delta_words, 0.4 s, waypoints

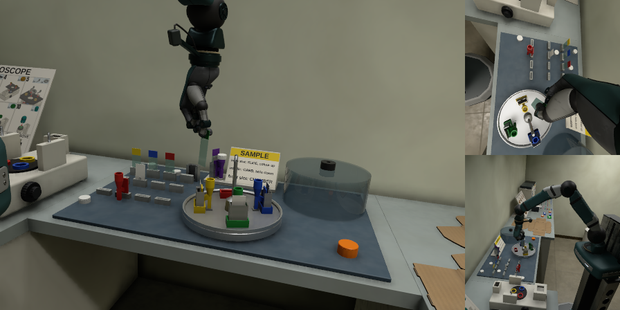R -48 138 658, 36 80 -48, -47 60 65, 0, tips 19 47 116, 20 42 63, 5 43 116. Base. Camera 313, 2 26 97, 100 -7 0

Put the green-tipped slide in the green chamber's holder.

R right 17 near 45 ccw 30t498499500i501500500m500501500 B500500500
